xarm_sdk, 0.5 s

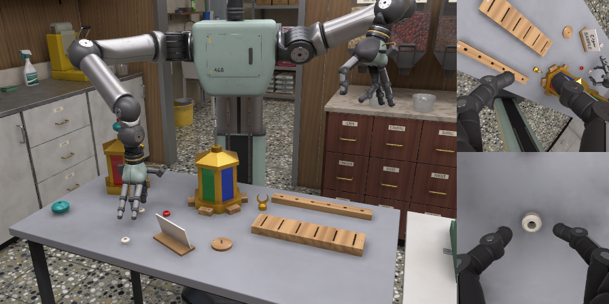R 499 -275 876, 0 1 -100, 100 -6 0, 44, tips 0 -32 145, 23 103 129, 0 30 147, -23 100 131. L 522 358 1244, 26 -35 -90, 23 -88 41, 40, tips 0 30 145, 23 -103 129, 0 -28 147, -23 -102 129. Base. Camera 1613 141 1489, -93 -10 -36, -10 99 -2
right.set_servo_cartesian([498.9, -274.6, 876.0, 180.0, -0.4, 86.5])
right.set_gripper_position(297)
right.move_thumb(0.0, -31.9, 144.6)
right.move_index(23.0, 102.9, 128.8)
right.move_middle(0.0, 29.8, 146.7)
right.move_ring(-23.0, 100.1, 131.4)
left.set_servo_cartesian([522.3, 357.8, 1244.0, 155.6, -8.4, 18.5])
left.set_gripper_position(268)
left.move_thumb(0.0, 29.6, 144.9)
left.move_index(23.0, -102.6, 129.2)
left.move_middle(0.0, -27.9, 146.6)
left.move_ring(-23.0, -102.1, 129.3)
base.move(0.0, 0.0, 0.0)

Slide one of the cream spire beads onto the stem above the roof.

right.set_servo_cartesian([496.9, -272.0, 861.7, 179.8, -0.4, 86.5])
right.set_gripper_position(236)
right.move_thumb(0.0, -27.9, 144.6)
right.move_index(23.0, 102.0, 129.1)
right.move_middle(0.0, 24.8, 146.7)
right.move_ring(-23.0, 102.7, 128.8)
left.set_servo_cartesian([522.2, 357.7, 1243.8, 155.6, -8.4, 18.4])
left.set_gripper_position(272)
left.move_thumb(0.0, 29.8, 144.9)
left.move_index(23.0, -102.0, 129.4)
left.move_middle(0.0, -28.5, 146.5)
left.move_ring(-23.0, -101.4, 129.9)
base.move(-0.1, 0.0, 0.0)
